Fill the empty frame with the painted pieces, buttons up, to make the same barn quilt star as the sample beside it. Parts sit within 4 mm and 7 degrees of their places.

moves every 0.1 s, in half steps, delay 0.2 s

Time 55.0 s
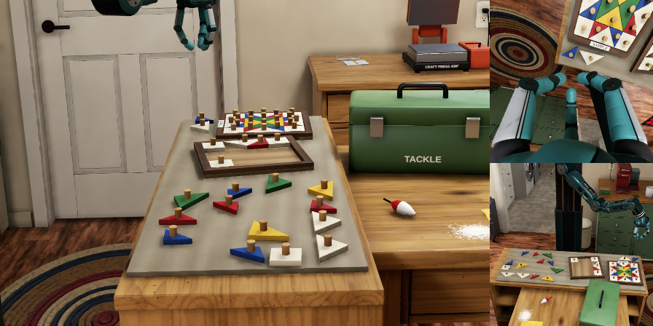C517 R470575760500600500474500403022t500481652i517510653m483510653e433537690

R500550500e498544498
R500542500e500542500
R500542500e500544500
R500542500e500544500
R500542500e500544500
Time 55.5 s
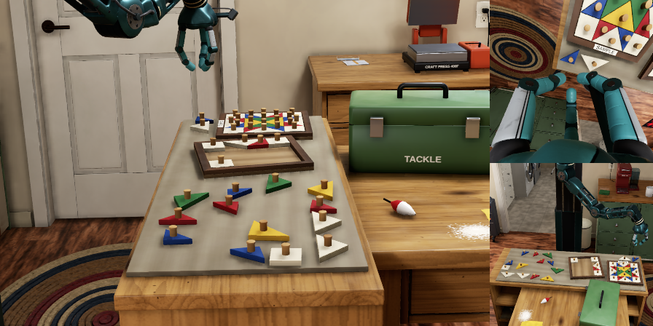C517 R470588760500600500474500403022t500481652i517510653m483510653e433549689

R500542500e500544500
R500544500e500544500
R500544500e500544500
R500544500e500544500
R500540500e500544500
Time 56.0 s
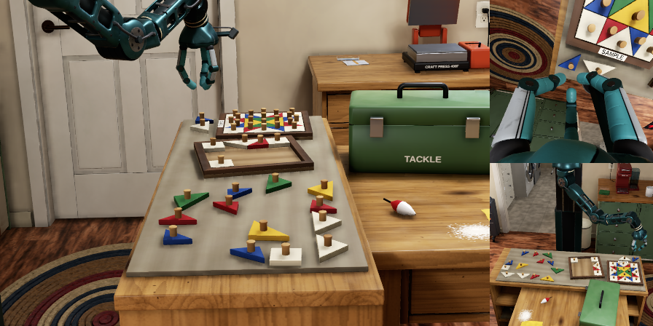C517 R471600760500600500474500403022t500481652i517510653m483510653e433561689

R500532500e502542502
R500520500e502528502
hold
hold
hold
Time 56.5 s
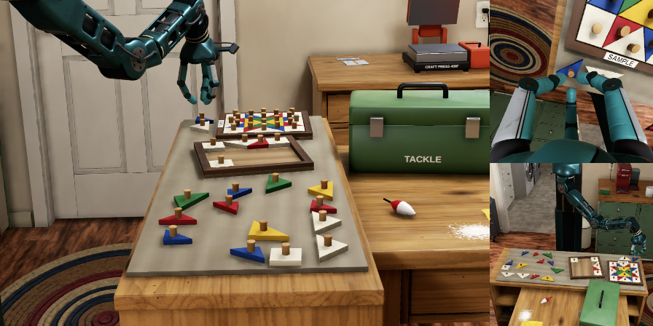C517 R471607760500600500474500403022t500481652i517510653m483510653e433569690

hold
hold
R498516498500498500500
R498532498500496500500
R498538498500496500500
R500534500t500503500i497498500m503499500
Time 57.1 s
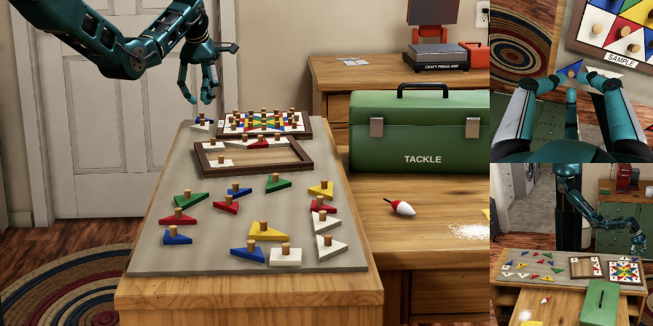C517 R470609760500600500475499403022t500481652i517510653m483510653e433570689

R500528500500498500500t500505500i495497500m504497500
R500520500
R500512500t500505500i495497500m505497500
R500506500t500505500i495497500m505497500
Rt500505500i495497500m505497500
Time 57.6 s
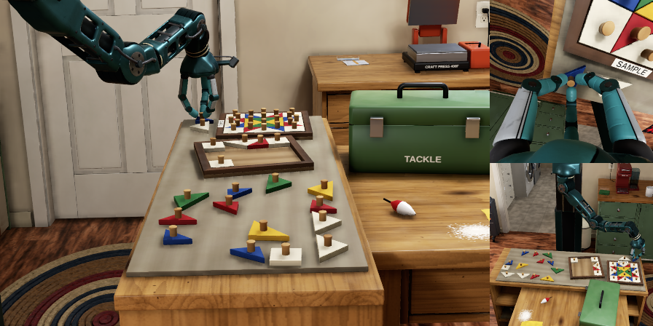C517 R470617760500600499477499403013t500485652i513507653m487508653e432571688

Rt500502499i497498498m503498498
Rt500505497i493496495m507496495
Rt500506496i492495494m508495494
hold
Rt500505497m507496496
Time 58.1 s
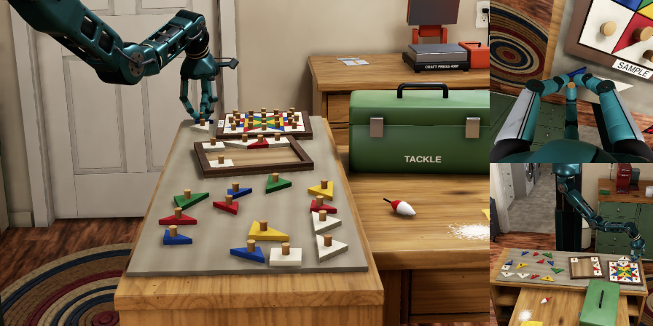C517 R470617760500600499477499403008t500488653i511506653m489506653e432571688

Ri493496496
hold
R500496500
R500478500
R500458496
R504448480500498500500
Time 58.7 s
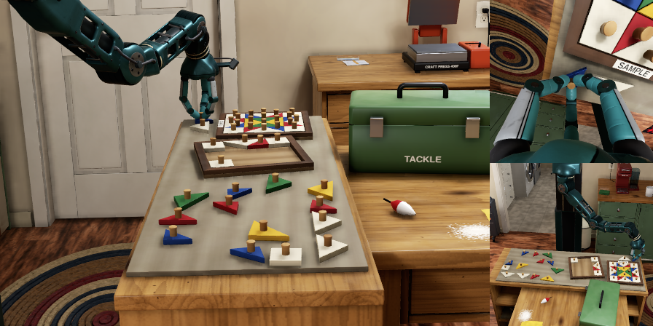C517 R470616760499600499477499403008t500488652i510506652m489506652e432571688

R511452461500496500500
R519468439500494500500
R524484422500494500500
R525496406500492500500
R528500398500492500500
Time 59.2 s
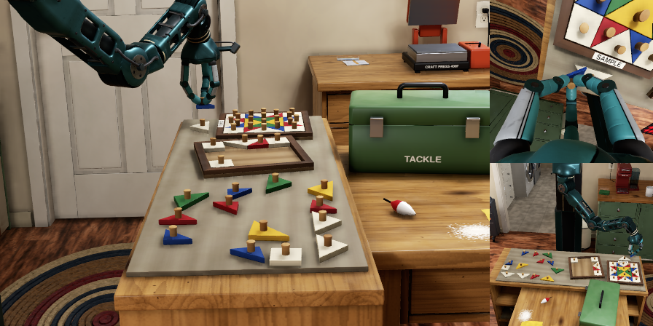C517 R473605750500600500480500402008t500488652i510506652m489506652e435575682

R530502394498492502500
R530500394498492502500
R530500394500492500500
R530500394500492500500
R530500394498492502500
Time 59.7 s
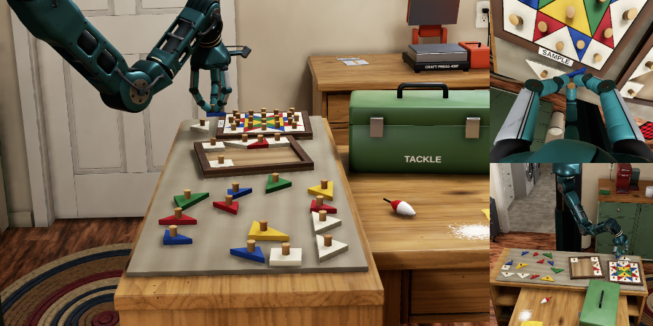C517 R481605723500600501488501401008t500488652i510506652m489506652e438585666

R530502396498492502500
R527504408498492500500
R522506421498494500500
R519506439500494500500
R513508455
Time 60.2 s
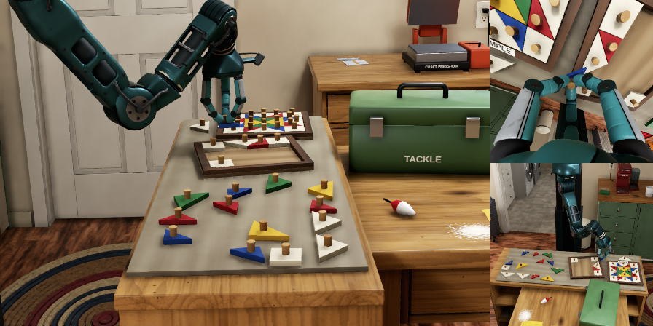C517 R488606696500600501495501400008t500488652i510506652m489506652e441588653

R508508473
R503504486498498500500
hold
hold
R502500500
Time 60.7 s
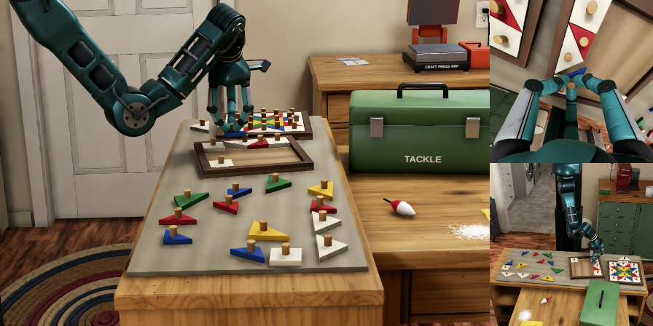C517 R491607687500600500498500400008t500488652i510506652m489506652e441589649

hold
hold
hold
R500512500
R500524500500502500500
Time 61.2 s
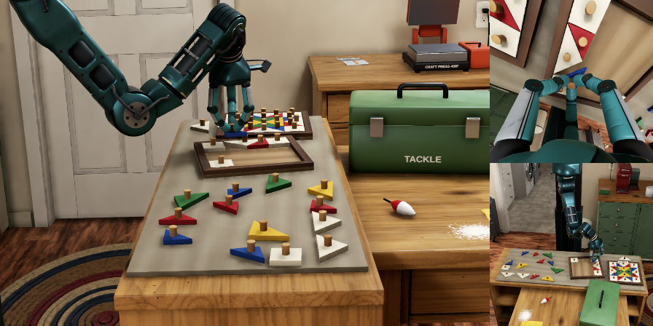C517 R491607687500600500498500400008t500488652i510506652m489506652e441589649

R498530500
R498526500
R498520502
R498514504
R498510504
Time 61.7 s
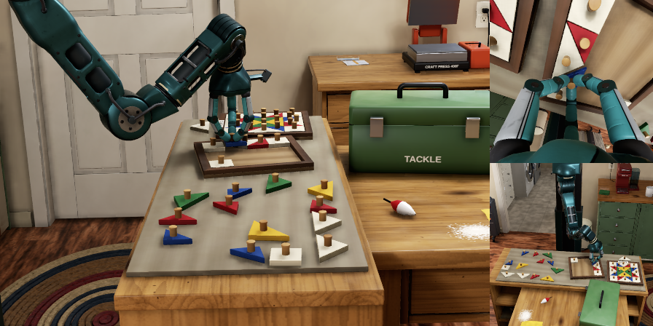C517 R491614687500600500497500400008t500488652i510506652m489506652e439591648

R500508504
hold
hold
hold
Rt500503499i497498499m503497499
Rt500501500i499500500m501500500
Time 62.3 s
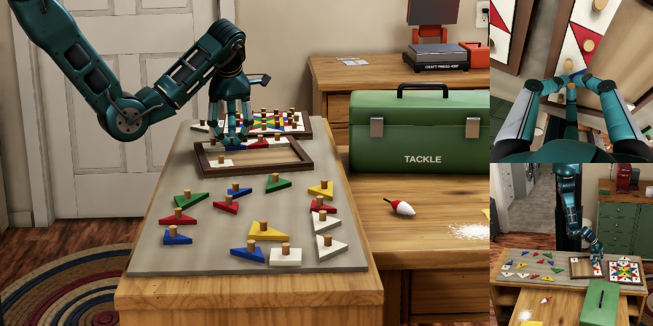C517 R490615688500600500497500400009t500487652i511506653m489506653e438591648

Rt500499500i501501500m499501500
Rt500498500i502501500m498501500
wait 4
R500498500t500496500i504503500m496502500
R500492500i506503500m495503500
R500478500i505503500
R498466502t500498500i502501500m498501500
R495458516500502500500
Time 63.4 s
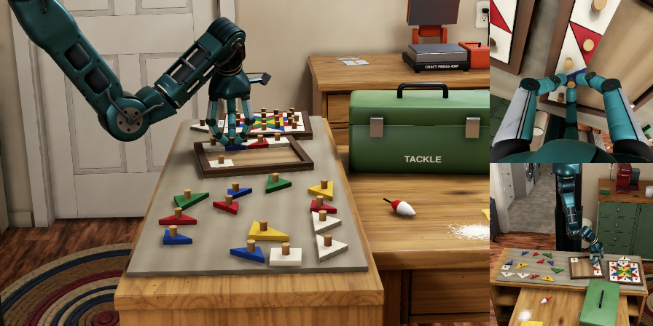C517 R490613688500600500497500400021t500482652i517510652m484509652e439591648

R487458533500504500500
R482474555500508500500
R477490568500510500500
R472500582500510500500
R469500590500510500500
